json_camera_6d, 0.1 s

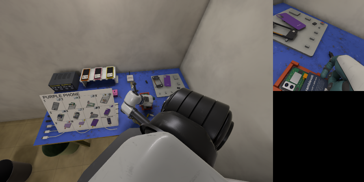R 71 75 790, -4 31 95, 99 -10 7, 28, tips 16 18 107, 16 76 108, 7 45 62, -10 43 56, -22 42 51. Base. Head -47 55. Camera 735, 0 -57 -82
{"arm": {"position": [0.071, 0.075, 0.790], "rotation": [-0.116, -0.947, 0.300, 0.993, -0.099, 0.070], "gripper": 0.028, "thumb": [0.016, 0.018, 0.107], "index": [0.016, 0.076, 0.108], "middle": [0.007, 0.045, 0.062], "ring": [-0.010, 0.043, 0.056], "little": [-0.022, 0.042, 0.051]}, "base": [0.000, 0.000, 0.000], "head": [-0.817, 0.961]}

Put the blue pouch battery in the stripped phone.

{"arm": {"position": [0.072, 0.079, 0.794], "rotation": [-0.107, -0.953, 0.284, 0.994, -0.093, 0.065], "gripper": 0.013, "thumb": [0.016, 0.023, 0.106], "index": [0.017, 0.071, 0.106], "middle": [0.007, 0.045, 0.062], "ring": [-0.010, 0.044, 0.055], "little": [-0.022, 0.042, 0.050]}, "base": [0.000, 0.000, 0.000], "head": [-0.817, 0.961]}
